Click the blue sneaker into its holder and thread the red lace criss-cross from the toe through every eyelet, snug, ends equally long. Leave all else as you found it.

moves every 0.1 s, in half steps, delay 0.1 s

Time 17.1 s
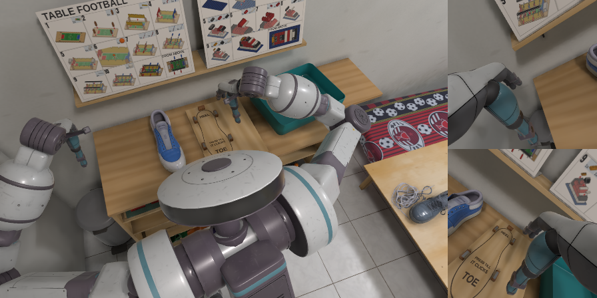C557 R502717441500600500450500587119t521486652i530630654m506630655e618715419 L370708384500600500550500413119t522514652i530370654m506370654e343710268

hold
B497498499
B490494497
B479488494
B468482491
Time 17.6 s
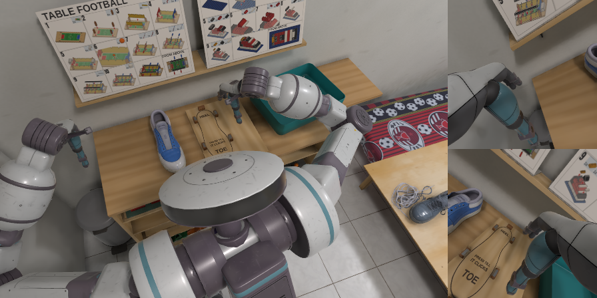C557 R505717440501600499451501587119t521486652i530630654m506630655e620715418 L372709384501600500549500413119t522514652i530370654m506370654e345710268

B458476488
B451472485
B445469484
B442468483
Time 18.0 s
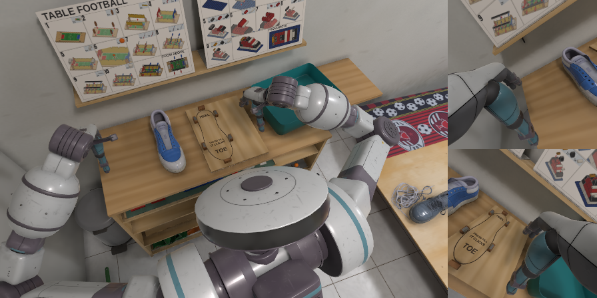C557 R529717429500600500454501589119t521486652i530630654m506630655e640715405 L395708378500600500546500411119t522514652i530370654m506370654e361710264

B441467483
B442468483
B446470484
B451473486
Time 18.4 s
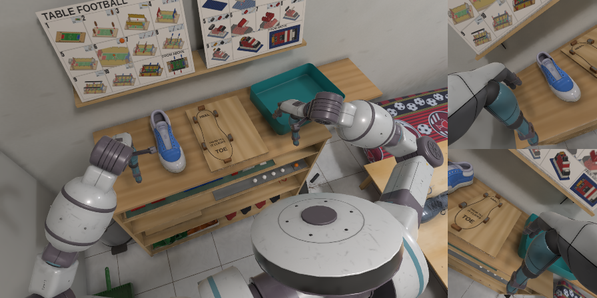C557 R561717413500600500459500591119t521486652i530630654m506630655e671715384 L424708369500600500541500409119t522514652i530370654m506370654e384710258

B458476488
B466481490
B477486493
B488493496
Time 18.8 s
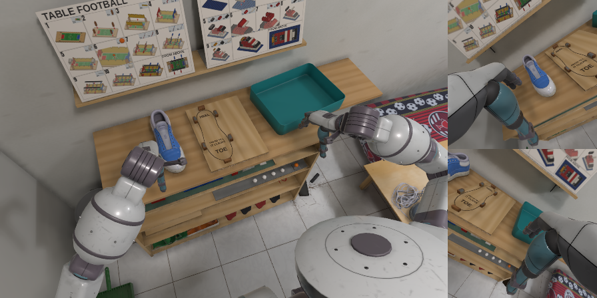C557 R583717402500600500462500592119t521486652i530630654m506630655e693715368 L444708362500600501538501408119t522514652i530370654m506370654e402710252

hold
hold
hold
hold
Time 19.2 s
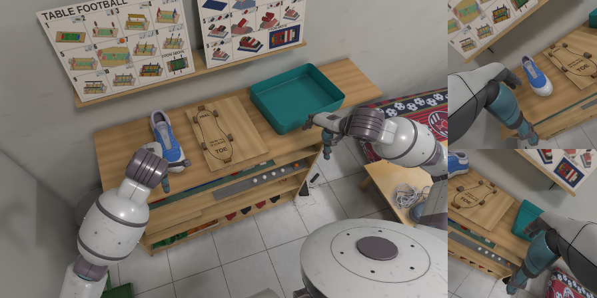C557 R584717401500600500462500593119t521486652i530630654m506630655e697715365 L445709362500600500538500407119t522514652i530370654m506370654e405710251

hold
hold
hold
hold
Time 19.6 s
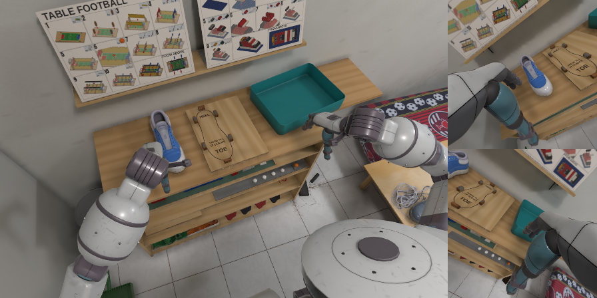C557 R584717401500600500462500593119t521486652i530630654m506630655e696715365 L446708362500600500538500407119t522514652i530370654m506370654e405710251

E508495
E530483
E557467
E574458
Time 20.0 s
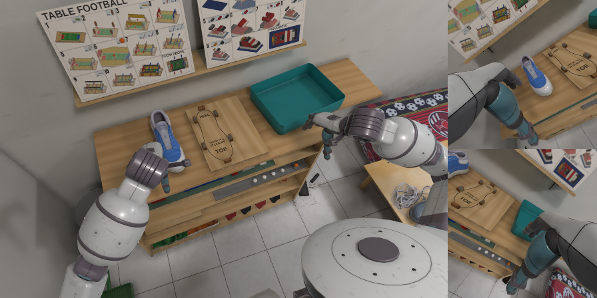C557 R584717401500600500462500593119t521486652i530630654m506630655e696715365 L446708362500600500538500407119t522514652i530370654m506370654e405710251

E570461
E546474
hold
hold
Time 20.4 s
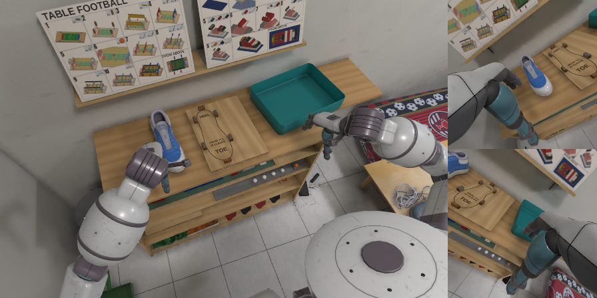C557 R584717401500600500462500593119t521486652i530630654m506630655e696715365 L446708362500600500538500407119t522514652i530370654m506370654e405710251

hold
hold
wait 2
L494518537503528509500t500498501i500502501m500502500
L488536576507554519500t500496501i500505501m500505500
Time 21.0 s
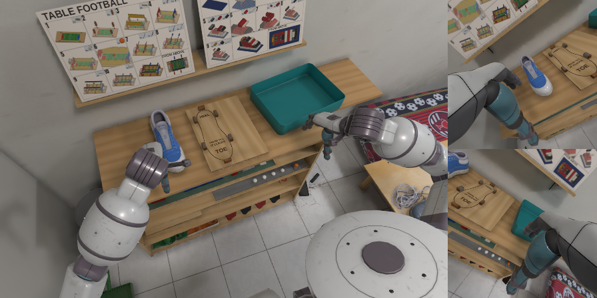C557 R584717401500600500462500593119t521486652i530630654m506630655e696715365 L446708362500600500538500407119t522514652i530370654m506370654e405710251

L483550594509566523500t500496501i500504501
L481548593510568521500t500495501i500504500m500505500
L483544590510568521500t500494501i500502500m500501500
L484540585510568521500t500488502i500506501m500503500
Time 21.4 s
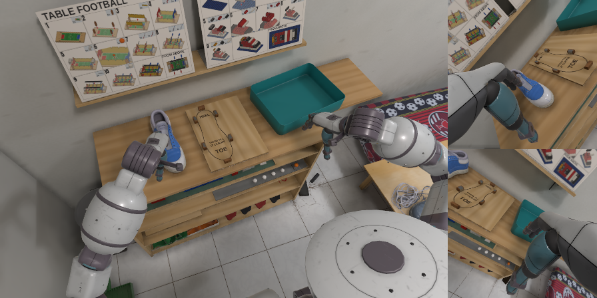C557 R584717401500600500462500593119t521486652i530630654m506630655e696715365 L443717380488599508495507400113t522509653i530376655m506375654e407716256

L485536584511564519500t500499500i500501500m500501500
L483530583511558519500t500503499
L484524578509554518500i500498499
L484518574508554517500
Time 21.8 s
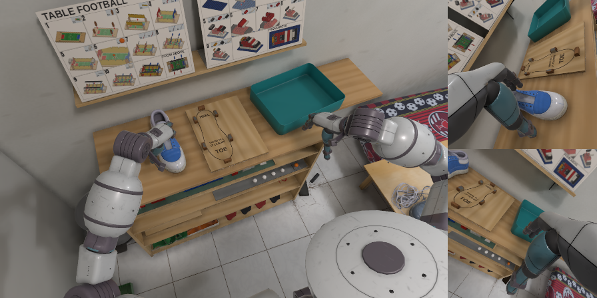C557 R584717401500600500462500593119t521486652i530630654m506630655e696715365 L439724398480596522450510414105t522504654i530379655m506377654e410721266

L486516572508554517500i500499500e520498564
L484518571508554517500
L484516571509552518500
L486516568508550517500
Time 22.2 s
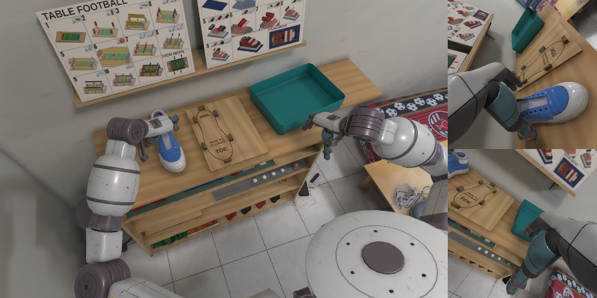C557 R584717401500600500462500593119t521486652i530630654m506630655e696715365 L436727414480591535420505440109t522507653i530377655m506377654e415721280

L491510542504532512500
L496502517
hold
hold
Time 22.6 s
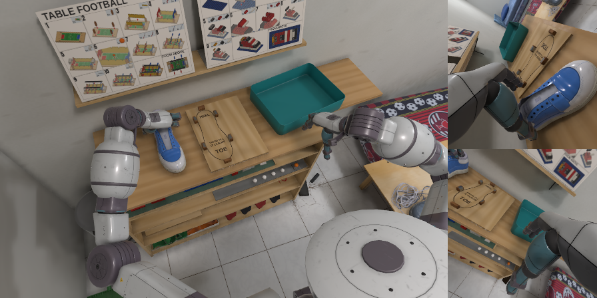C557 R584717401500600500462500593119t521486652i530630654m506630655e696715365 L434730424482589543408500461109t522507653i530377655m506377654e419720290

hold
hold
hold
L500500500
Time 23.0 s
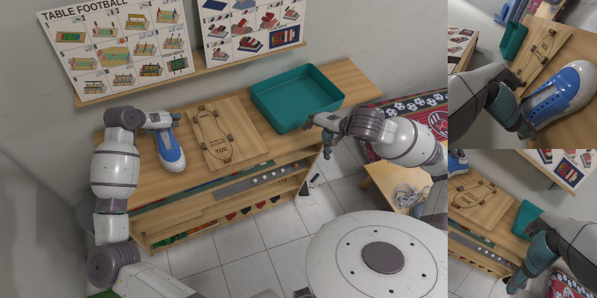C557 R584717401500600500462500593119t521486652i530630654m506630655e696715365 L434729423482588543408500461109t522507653i530377655m506377654e419720290

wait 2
L500526500
L500550500
L500560500
L500550500
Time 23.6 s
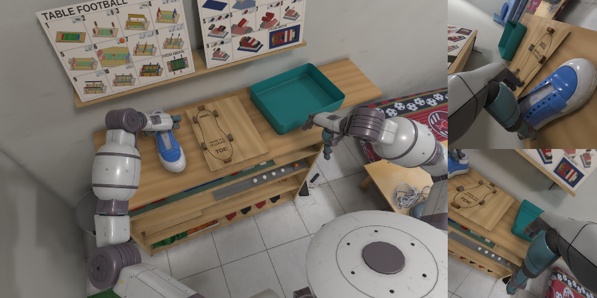C557 R585717401500600500462500593119t521486652i530630654m506630655e696715365 L434734423482588543408500461109t522507653i530377655m506377654e419722289

L500546500
L500546500
L500546500e501514488
L500544500
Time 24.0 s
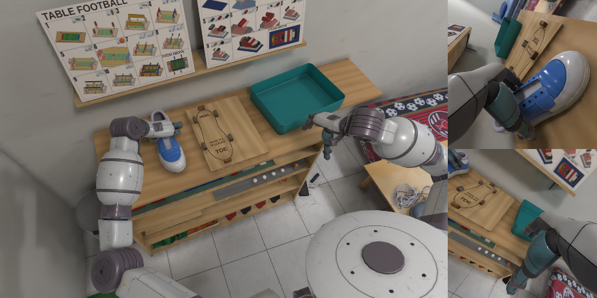C557 R584717401500600500462500593119t521486652i530630654m506630655e696715365 L434744424482588543408500461109t522507653i530377655m506377654e420727288

L498526499
L500512500
hold
Lt500497500i500502500m500502500
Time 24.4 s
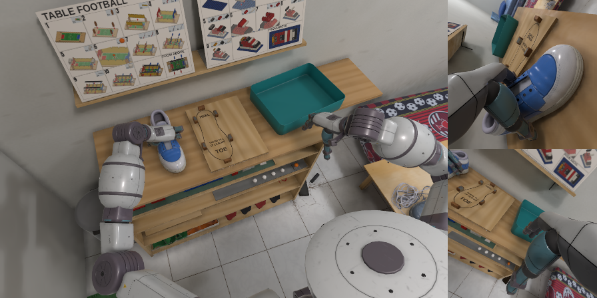C557 R584717401500600500462500593119t521486652i530630654m506630655e696715365 L434751424482588543408500461109t522507653i530377655m506377654e420729286

Lt500494500i500505500m500505500
Lm500505500
Lt499494500i500504500m500505500
Lt499494500i500504500m500505500
